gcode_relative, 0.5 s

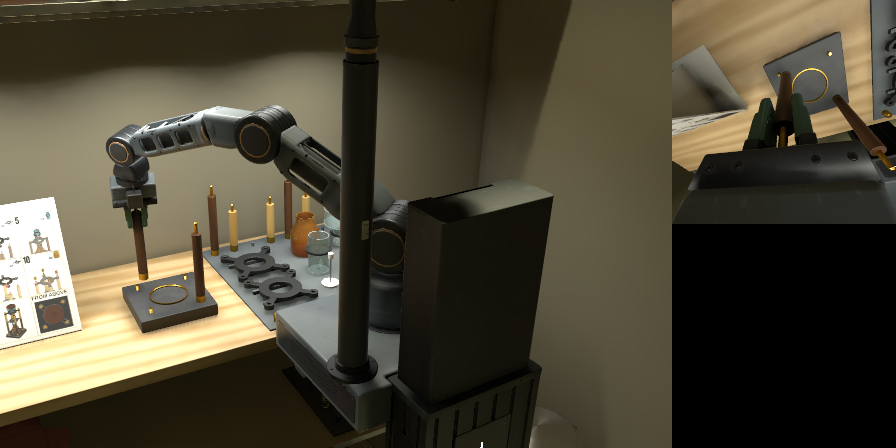R 577 345 212, 16 -5 -99, -25 -97 1, 21. Base. Camera -929 735 880, 78 -47 -41, -51 -86 2

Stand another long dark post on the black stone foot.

G91 G1 X1.8 Y12.2 Z-4.9 A0.2 B-0.1 C-0.5 S0.8
